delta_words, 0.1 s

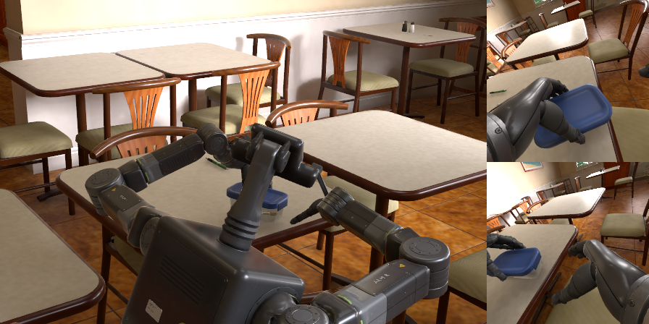R 188 741 1640, -55 62 56, 71 0 71, 96, tips 15 -10 123, 21 104 125, 4 104 126, -13 105 122, -28 103 103. L 58 741 1783, 31 94 -15, -56 6 -82, 94, tips 16 13 123, 21 -96 125, 4 -96 125, -12 -96 121, -28 -99 105. Camera 1559, 1 34 94, 100 -2 0

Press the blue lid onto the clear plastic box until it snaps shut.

R right 32 up 36 near 17 tipaway 0t500500500i500500500m500500500r500500500l500500500 L left 14 away 39 tipaway 1 ccw 9 close 15t499466504i500517501m501512500r500505500l500500500
